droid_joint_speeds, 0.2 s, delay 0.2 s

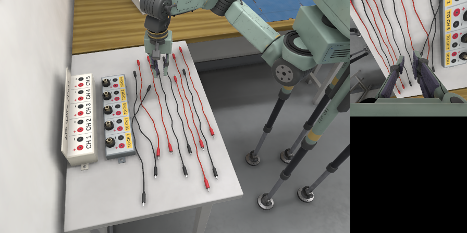R joints 56 109 -69 96 -68 108 -33, 697 -37 133, -1 0 -100, 98 -18 -1, 20. Torso joints 570. Base. Camera 728 667 772, -7 -61 -79, -99 12 0

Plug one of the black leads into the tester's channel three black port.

[-0.03, -0.16, -0.25, -0.11, -0.24, -0.21, 0.13, 0.83, 0.000, 0.000, 0.000, 0.00]
